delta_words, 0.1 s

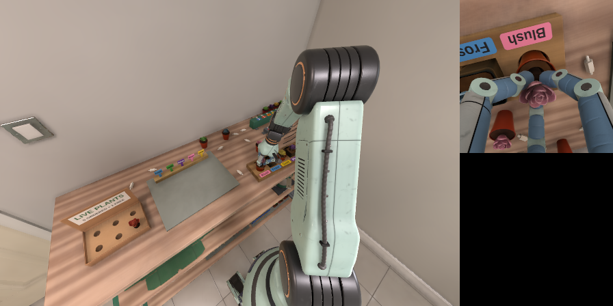R 165 603 512, -13 99 2, -97 -13 22, 10, tips 0 -12 146, 11 7 146, -12 7 146. Base. Head -33 46. Camera 1535, 0 72 69, 100 0 0

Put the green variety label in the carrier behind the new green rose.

R right 0 open 32t500483500i515508500m486508500 B500500500
